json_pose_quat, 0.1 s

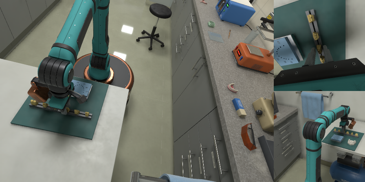R 645 224 40, 0 0 -100, 94 34 0, 26. Camera 879 528 673, -62 -12 -78, -45 87 22
{"arm": {"position": [0.645, 0.224, 0.040], "rotation": [0.002, -0.575, -0.818, 0.001], "gripper": 0.026}}

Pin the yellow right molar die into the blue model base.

{"arm": {"position": [0.645, 0.223, 0.040], "rotation": [0.000, -0.575, -0.818, 0.000]}}
